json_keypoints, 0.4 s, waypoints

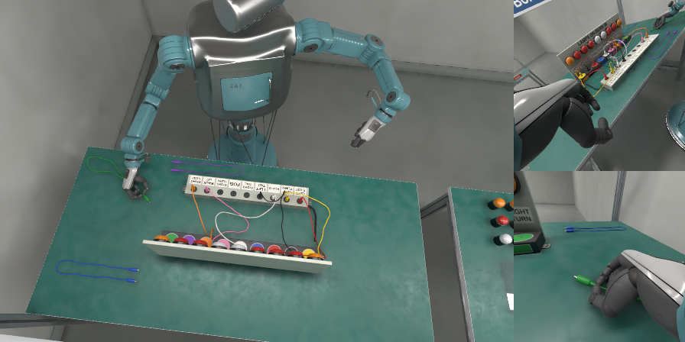R 372 -497 -3, 49 36 -79, 60 -80 1, 0, tips 19 37 107, 19 52 108, 7 44 66. L 370 398 189, -17 -20 -96, -77 64 0, 10, tips 18 -29 106, 18 -64 107, 7 -44 75. Base. Camera 919 -156 1293, -40 11 -91, 20 98 3
{"right": {"points": [313.4, -539.8, 92.3, 366.5, -488.9, -3.1, 378.4, -505.0, -2.9], "thumb": [19.2, 37.1, 106.9], "index": [19.0, 52.1, 108.2], "middle": [6.8, 43.9, 66.1]}, "left": {"points": [389.7, 422.3, 304.7, 358.1, 407.6, 188.9, 380.9, 388.5, 189.0], "thumb": [18.0, -29.2, 106.1], "index": [17.6, -64.3, 107.5], "middle": [6.6, -43.6, 74.6]}, "base": [0.0, 0.0, 0.000]}

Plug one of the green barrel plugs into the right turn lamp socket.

{"right": {"points": [325.4, -547.3, 117.1, 366.1, -487.5, 20.9, 381.0, -500.9, 20.9], "thumb": [21.3, 61.2, 90.8], "index": [24.4, 31.0, 91.9], "middle": [6.9, 44.9, 63.1]}, "left": {"points": [390.4, 421.7, 304.6, 358.5, 407.3, 188.8, 381.7, 387.8, 188.8], "thumb": [18.1, -28.7, 106.8], "index": [17.5, -64.0, 107.4], "middle": [6.6, -43.7, 74.7]}, "base": [0.1, 0.6, 0.000]}
